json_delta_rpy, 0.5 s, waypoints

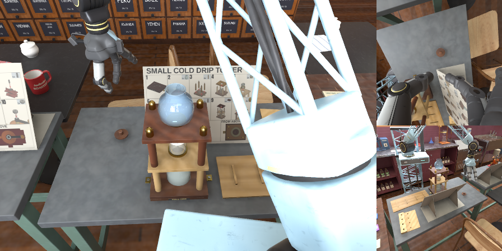R 612 501 275, 0 0 -100, 99 -11 0, 27, tips 0 -26 176, 30 124 157, 0 24 178, -30 125 157. Camera -33 167 765, 70 9 -71, 13 -99 1

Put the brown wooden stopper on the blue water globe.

{"arm": {"position": {"x": 12.5, "y": 17.5, "z": -198.5}, "rotation": {"roll": 0.1, "pitch": -0.4, "yaw": 32.5}, "grip": 0.18, "thumb": {"thumb_x": 0.0, "thumb_y": -1.1, "thumb_z": -0.2}, "index": {"index_x": 0.0, "index_y": 0.2, "index_z": -0.2}, "middle": {"middle_x": 0.0, "middle_y": -0.5, "middle_z": -0.2}, "ring": {"ring_x": 0.0, "ring_y": 0.4, "ring_z": -0.2}}}
